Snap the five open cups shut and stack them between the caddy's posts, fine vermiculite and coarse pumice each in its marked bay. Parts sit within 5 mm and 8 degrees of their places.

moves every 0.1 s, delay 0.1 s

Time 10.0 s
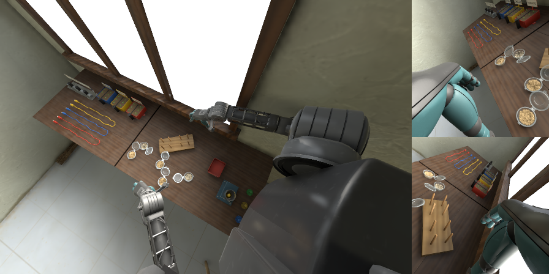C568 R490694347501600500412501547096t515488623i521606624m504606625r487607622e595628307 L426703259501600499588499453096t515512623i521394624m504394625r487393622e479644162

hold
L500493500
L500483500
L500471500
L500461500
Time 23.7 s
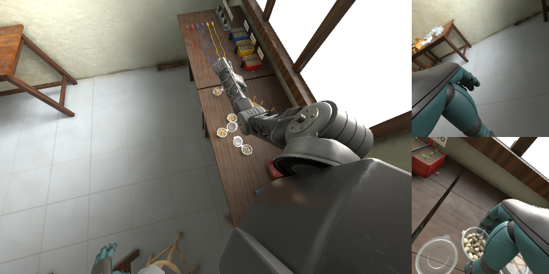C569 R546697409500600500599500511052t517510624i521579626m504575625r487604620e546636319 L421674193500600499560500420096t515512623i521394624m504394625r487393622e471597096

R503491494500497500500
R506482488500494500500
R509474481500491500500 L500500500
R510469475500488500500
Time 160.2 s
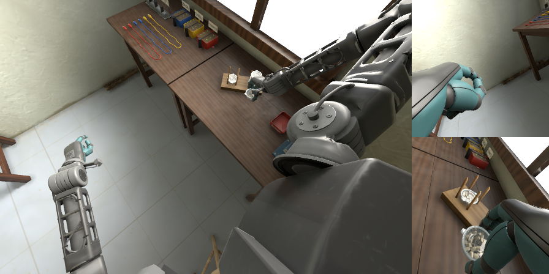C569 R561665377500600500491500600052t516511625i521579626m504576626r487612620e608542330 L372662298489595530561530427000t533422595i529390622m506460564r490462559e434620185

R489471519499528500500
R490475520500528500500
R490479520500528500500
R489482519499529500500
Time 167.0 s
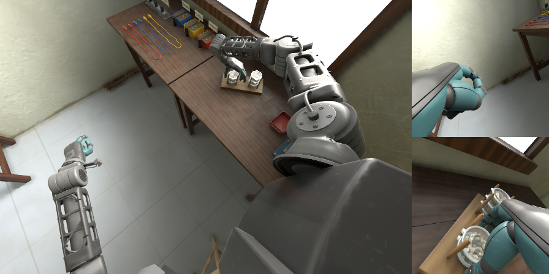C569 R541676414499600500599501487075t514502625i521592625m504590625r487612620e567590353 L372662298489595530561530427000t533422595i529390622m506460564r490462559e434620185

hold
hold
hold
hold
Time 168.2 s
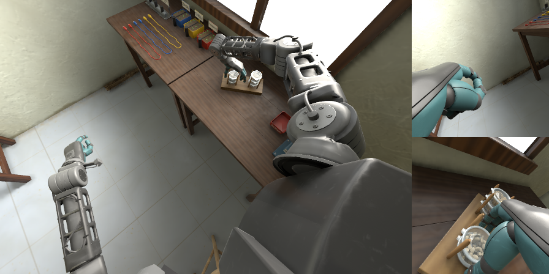C569 R541676414499600500599501487076t514502625i521592625m504592625r487612620e567590353 L372662298489595530561530427000t533422595i529390622m506460564r490462559e434620185

hold
R500491500
R500482500
R500475501
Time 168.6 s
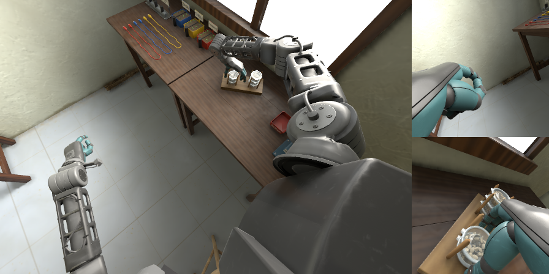C569 R541675413500600500599501487076t514502625i521592625m504592625r487612620e568590353 L372662297489595530561530427000t533422595i529390622m506460564r490462559e434620185

R500474500e508485502
R501472501e508484502
R503472502
R509472507
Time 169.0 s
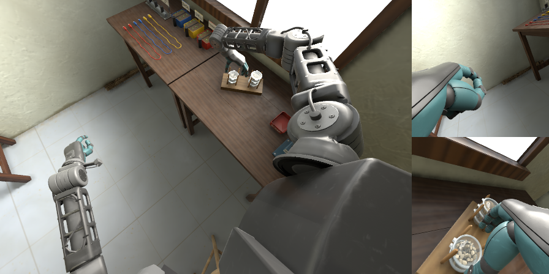C569 R541664414499600500599501487076t514502625i521592625m504592625r487612620e571584354 L372663298489595530561530427000t533422595i529390622m506460564r490462559e434620185

R516472513
R523477520
R527484524
R530490526
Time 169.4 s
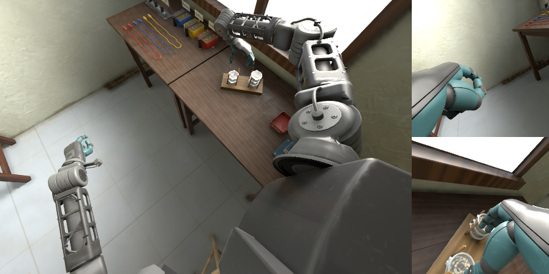C569 R547653419499600500599501486076t514502625i521592625m504592625r487612620e575579354 L372662298489595530561530427000t533422595i529390622m506460564r490462559e434620185

R530492526
R526494522
R520495517
R511498510
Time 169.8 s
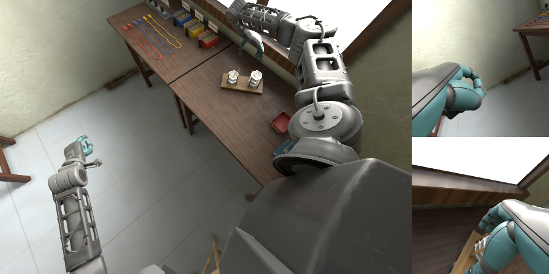C569 R559649429499600500599501486076t514502625i521592625m504592625r487612620e574579354 L372662298489595530561530427000t533422595i529390622m506460564r490462559e434620185

hold
hold
hold
hold
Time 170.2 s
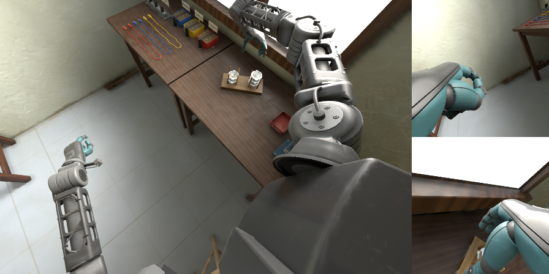C569 R562648431499600500599501487076t514502625i521592625m504592625r487612620e574579354 L372662298489595530561530427000t533422595i529390622m506460564r490462559e434620185

hold
hold
hold
hold
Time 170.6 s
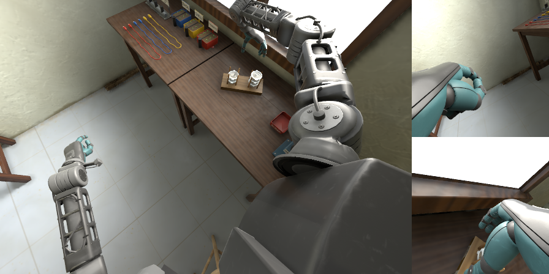C569 R562648431499600500599501487076t514502625i521592625m504592625r487612620e574579354 L372662298489595530561530427000t533422595i529390622m506460564r490462559e434620185

hold
hold
hold
hold
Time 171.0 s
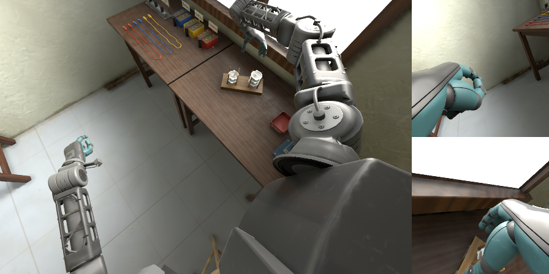C569 R562648431499600500599501487076t514502625i521592625m504592625r487612620e574579354 L372662298489595530561530427000t533422595i529390622m506460564r490462559e434620185

done
